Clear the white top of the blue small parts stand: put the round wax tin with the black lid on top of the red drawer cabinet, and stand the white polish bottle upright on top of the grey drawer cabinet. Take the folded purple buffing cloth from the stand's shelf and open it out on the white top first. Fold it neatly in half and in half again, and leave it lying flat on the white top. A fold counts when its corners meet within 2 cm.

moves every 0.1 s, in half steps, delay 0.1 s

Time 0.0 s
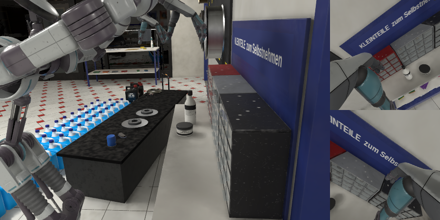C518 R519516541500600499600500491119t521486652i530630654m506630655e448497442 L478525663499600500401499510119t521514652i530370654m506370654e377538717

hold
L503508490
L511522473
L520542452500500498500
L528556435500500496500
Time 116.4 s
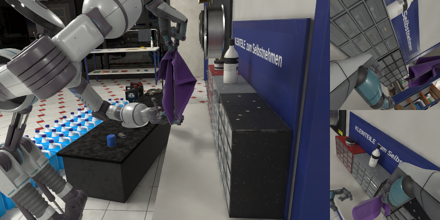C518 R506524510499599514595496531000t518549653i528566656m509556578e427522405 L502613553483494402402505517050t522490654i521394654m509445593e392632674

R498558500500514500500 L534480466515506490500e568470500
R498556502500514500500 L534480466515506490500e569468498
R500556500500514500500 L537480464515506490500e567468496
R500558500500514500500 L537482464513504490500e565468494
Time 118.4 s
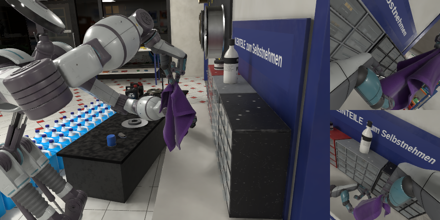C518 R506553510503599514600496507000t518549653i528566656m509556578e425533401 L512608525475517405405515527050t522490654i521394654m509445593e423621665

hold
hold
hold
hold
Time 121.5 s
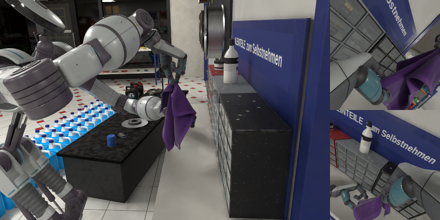C518 R506553510503599514600496507000t518549653i528566656m509556578e425533401 L512608525475517405405514527014t522468653i523420655m509445593e423621665

Lt499496500i500504500
Lt499496500i500504500
Lt500496500i501504500
Lt500495500i500504500
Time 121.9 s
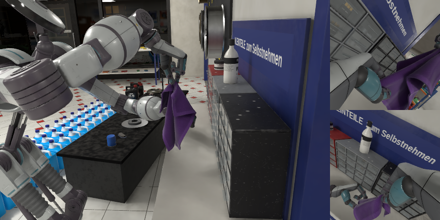C518 R506553510503599514600496507000t518549653i528566656m509556578e425533401 L512608525475517405405514527007t521463653i524425655m509445593e423621665

Lt500495500i500504500
Lt500495500i500504500
Lt500495500i501504500
Lt500495500i501504500
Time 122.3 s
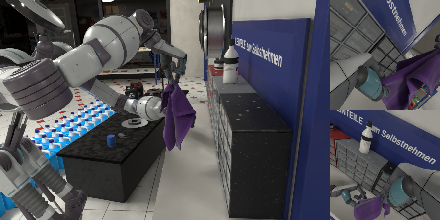C518 R506553510503599514600496507000t518549653i528566656m509556578e425533401 L512608525475517405405514527000t522457653i524430655m509445593e423621665

Lt500495500i501504500
Lt500495500i500505500
Lt500494500i500505500
Lt500493499i501506499
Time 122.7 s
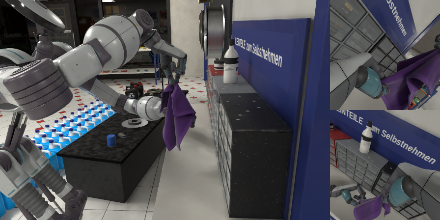C518 R506553510503599514600496507000t518549653i528566656m509556578e425533401 L512608525475517405405514527000t521455654i524431656m509445593e423621665

Li501505499
Lt501488496i502512496m500500499
Lt501480493i503520493m500501496
Lt502474490i504526490
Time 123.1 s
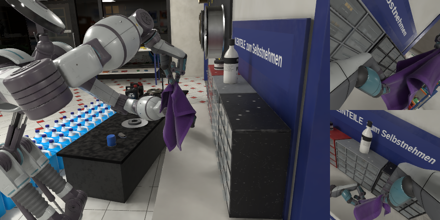C518 R506553510503599514600496507000t518549653i528566656m509556578e425533401 L512609525475517405405514527000t522455654i525433656m509445591e423621665

Lm500500496
Lm500500496
Lt501473490i502524490m500500496
Lm500500496
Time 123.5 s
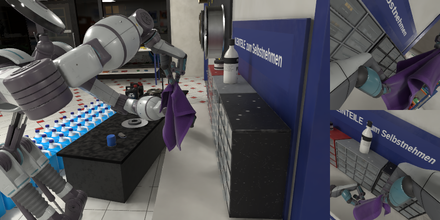C518 R506553510503599514600496507000t518549653i528566656m509556578e425533401 L512609525475517405405514527000t523455654i527434656m509446585e423621665

Lm500500496
Lm500500496
Lm500500496
Lm500499497
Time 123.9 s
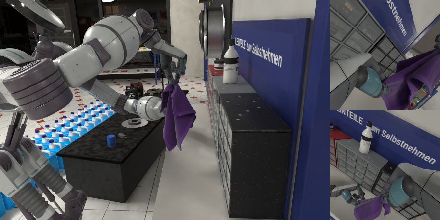C518 R506553510503599514600496507000t518549653i528566656m509556578e425533401 L512608525475517405405514527000t523455654i526434656m509446580e423621665

Lm500499498
Lm500499499
Lm500499499
hold
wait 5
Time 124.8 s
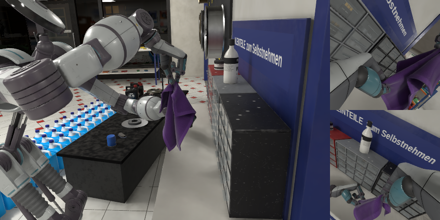C518 R506553510503599514600496507000t518549653i528566656m509556578e425533401 L512608525475517405405514527000t523455654i526434656m509444579e423621665

hold
R495504493500492500500 L496496503506500499500
R488508484500482500500 L489492509512498497500
R479512475500472498500 L480486514519498496500e527414560
R472514468500466498500 L474486517525498497500e528398566
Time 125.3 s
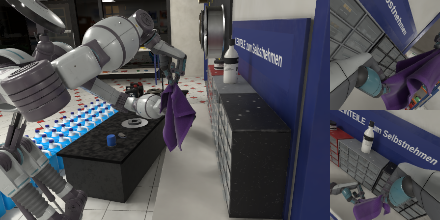C518 R504554509502599514599496515000t518549653i528566656m509556578e421535398 L511608526476522405405514527000t522455654i526434656m509444579e426612671

R468518466500462498500 L471482521529498497500e523398561
R470522466498460500500 L469482521531498496500e512420548
R470526466498460500500 L470482519531498496500e504446533
R470528466500460500500 L470484517531496496500e499464522
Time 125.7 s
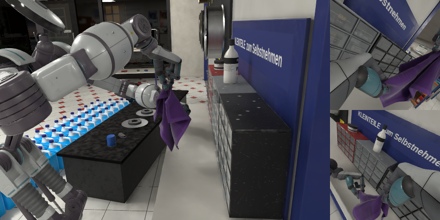C518 R498558502499599513591495541000t518549653i528566656m509556578e412540391 L505605530478540411405511528000t522455654i526434656m509444579e429596681

R470530466500460500500 L470486515531496496500
R470534466500460500500 L469486510531498496500
R472538466498460500500 L467490508530498498500
R472542466498460500500 L467490506530498498500
